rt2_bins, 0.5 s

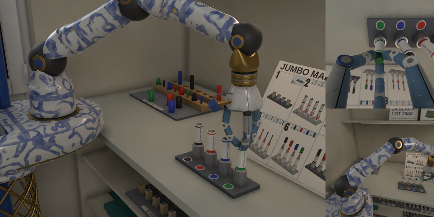R 347 -538 124, 3 -1 -100, 53 85 1, 14, tips 0 -16 147, 12 7 147, -14 8 147. Base. Camera -291 -1138 522, 53 78 -34, 83 -56 -1

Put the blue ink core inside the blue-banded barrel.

0 140 155 161 128 128 128 194 128 120 128 136 133 128 122 132 128 128 128 128
